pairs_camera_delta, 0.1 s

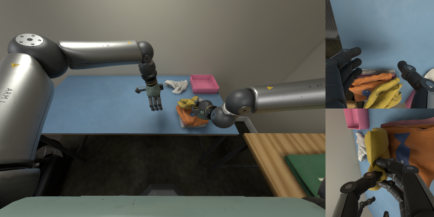R 192 -13 605, -7 -18 98, 6 98 19, 0, tips 0 -4 143, 23 3 144, 0 13 148, -23 1 144. L -32 -33 658, 16 65 74, 0 -75 66, 69, tips 0 44 145, 23 -43 146, 0 -43 147, -23 -42 147. Base. Head 0 49. Camera 600, 0 -66 -75

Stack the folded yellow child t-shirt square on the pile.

R: position x=+2 y=+16 z=+1 rotation rx=+0.3 ry=+0.0 rz=+0.0 thumb thumb_x=+0 thumb_y=+9 thumb_z=-4 index index_x=+0 index_y=-1 index_z=-1 middle middle_x=+0 middle_y=-12 middle_z=-5 ring ring_x=+0 ring_y=+0 ring_z=+0 | L: position x=+0 y=+0 z=+0 grip=+1 thumb thumb_x=+0 thumb_y=+0 thumb_z=+0 index index_x=+0 index_y=+0 index_z=+0 middle middle_x=+0 middle_y=+0 middle_z=+0 ring ring_x=+0 ring_y=+0 ring_z=+0 | base forward=+0 left=+0 turn_left=+0.0 | head pan=+0.2 tilt=+0.1
